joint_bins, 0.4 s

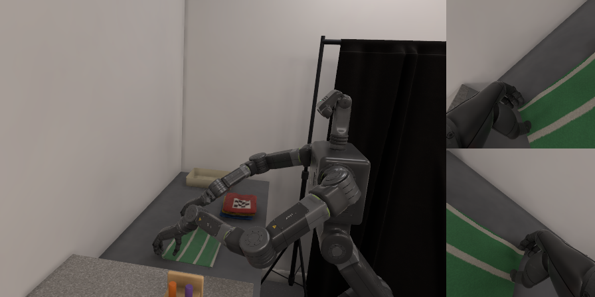R joints 69 25 -89 81 29 -63 77, 597 -96 28, 9 -1 -100, 99 -7 9, 42, tips 15 18 124, 21 76 125, 4 75 125, -13 76 122, -28 77 109. L joints 56 30 -65 78 31 -56 46, 621 162 29, 9 0 -100, -99 8 -9, 42, tips 15 -19 124, 21 -75 126, 4 -75 125, -12 -75 122, -28 -78 109. Torso joints 315. Base. Camera 258 1221 760, 15 -96 -26, -98 -17 6

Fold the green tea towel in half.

131 128 130 128 135 127 122 117 128 127 128 128 128 128 128 130 128 128 130 128 128 130 128 131 130 129 130 133 127 123 117 128 130 128 128 126 128 128 126 128 128 126 128 128 126 128 128 128 128 128
